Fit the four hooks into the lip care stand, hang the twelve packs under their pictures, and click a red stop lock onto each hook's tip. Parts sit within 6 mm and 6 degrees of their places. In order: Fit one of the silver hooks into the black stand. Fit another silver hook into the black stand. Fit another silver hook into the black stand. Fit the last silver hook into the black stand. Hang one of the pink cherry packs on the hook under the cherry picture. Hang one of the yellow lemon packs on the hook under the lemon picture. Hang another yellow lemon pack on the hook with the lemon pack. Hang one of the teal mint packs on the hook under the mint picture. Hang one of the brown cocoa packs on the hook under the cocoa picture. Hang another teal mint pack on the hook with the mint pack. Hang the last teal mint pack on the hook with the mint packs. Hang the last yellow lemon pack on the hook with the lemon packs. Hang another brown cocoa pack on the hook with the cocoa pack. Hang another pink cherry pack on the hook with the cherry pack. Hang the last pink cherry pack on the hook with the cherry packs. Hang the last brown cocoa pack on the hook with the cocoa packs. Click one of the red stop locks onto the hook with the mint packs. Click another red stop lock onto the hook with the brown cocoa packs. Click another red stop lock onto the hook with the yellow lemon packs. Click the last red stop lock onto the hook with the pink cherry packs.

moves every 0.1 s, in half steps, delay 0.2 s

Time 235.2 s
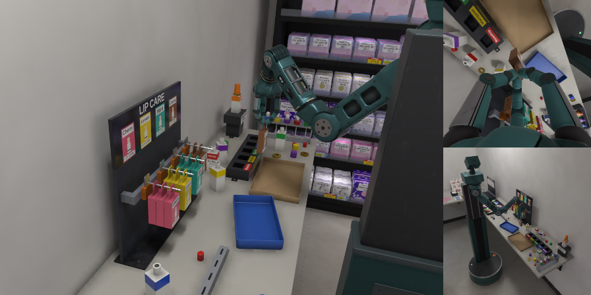C524 R540607540500600500516500401000t500493652i509505652m494504652e582589487

R433516412497494497500
R432518414497494497500
R431520418497494495500
R433522427499496496500
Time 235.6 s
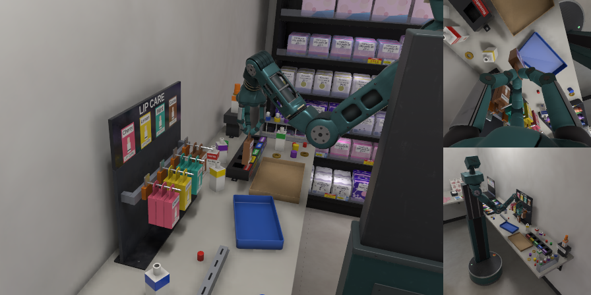C524 R526610521503600499520499402000t500493652i509505652m494504652e576588478

R437522441499496496500
R443522455
R452512479498498499500
R460504500
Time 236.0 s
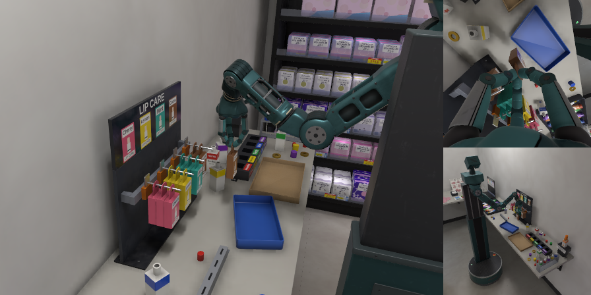C524 R513614507507600499523497403000t500493652i509505652m494504652e570585472

R472500510
R483498507
R492498504
hold
